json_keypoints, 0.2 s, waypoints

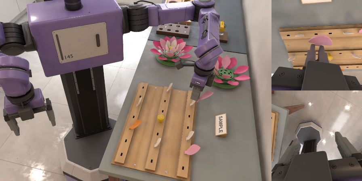R 421 -212 234, 0 0 -100, 0 -100 0, 94. L 404 368 143, -1 -3 -100, 67 -74 1, 11. Base. Camera 958 -94 840, -66 25 -70, 35 94 1
{"right": {"points": [421.0, -212.2, 353.7, 420.9, -155.1, 233.8, 420.9, -269.1, 233.7]}, "left": {"points": [406.0, 371.3, 263.2, 414.9, 356.3, 143.4, 394.0, 379.2, 143.0]}, "base": [0.0, 0.0, 0.000]}

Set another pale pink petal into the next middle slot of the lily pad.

{"right": {"points": [421.0, -212.1, 353.6, 421.1, -155.1, 233.6, 421.0, -269.1, 233.6]}, "left": {"points": [367.9, 441.1, 262.0, 373.8, 428.4, 142.1, 357.2, 449.7, 142.0]}, "base": [-0.5, 0.0, 0.000]}
